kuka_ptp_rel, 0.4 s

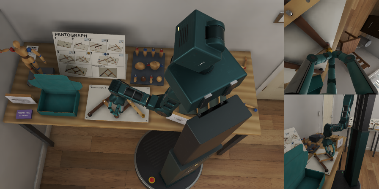R joints -39 3 94 -10 -96 -93, 296 241 869, -32 38 -87, -57 66 50, 0, tips 0 -7 151, 7 4 153, -7 4 153. Torso joints 812. Base. Camera -245 355 2328, 36 -19 -92, -48 -88 0

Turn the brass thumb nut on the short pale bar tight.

PTP_REL {A1 -0.22, A2 1.79, A3 -2.24, A4 0.45, A5 2.42, A6 -11.14}
SET_thumb({thumb_x 0.0, thumb_y -1.1, thumb_z -0.6})
